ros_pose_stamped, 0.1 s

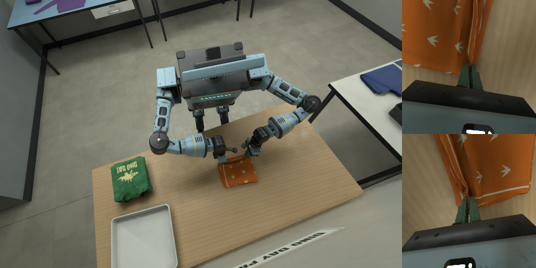R 431 0 33, 13 11 -99, 99 2 13, 5. L 411 158 18, 15 -31 -94, -99 -5 -14, 4. Base. Camera 834 -109 1131, -49 0 -87, 13 99 -7
right_pose: {position: {x: 0.4307, y: 0.0003, z: 0.0326}, orientation: {x: 0.693, y: 0.715, z: 0.086, w: 0.008}}
right_gripper: {position: 0.0051}
left_pose: {position: {x: 0.4106, y: 0.1576, z: 0.0184}, orientation: {x: 0.706, y: -0.687, z: 0.164, w: 0.059}}
left_gripper: {position: 0.0044}
base: {forward: 0.0000, left: 0.0000, turn_left: 0.000}

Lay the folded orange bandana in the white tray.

right_pose: {position: {x: 0.4205, y: -0.0022, z: 0.0277}, orientation: {x: 0.695, y: 0.716, z: 0.063, w: 0.004}}
right_gripper: {position: 0.0291}
left_pose: {position: {x: 0.4109, y: 0.1578, z: 0.0172}, orientation: {x: 0.704, y: -0.686, z: 0.172, w: 0.067}}
left_gripper: {position: 0.0000}
base: {forward: 0.0001, left: -0.0001, turn_left: 0.000}
